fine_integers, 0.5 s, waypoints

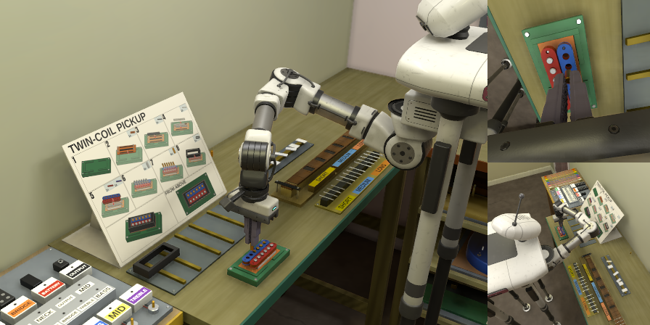R 459 403 84, 0 -1 -100, 100 0 0, 6. Base. Camera -175 1440 910, 48 -75 -45, -83 -55 3
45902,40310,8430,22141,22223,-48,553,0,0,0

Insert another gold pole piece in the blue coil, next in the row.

45916,40440,7511,22164,22244,8,26,-1,0,-1
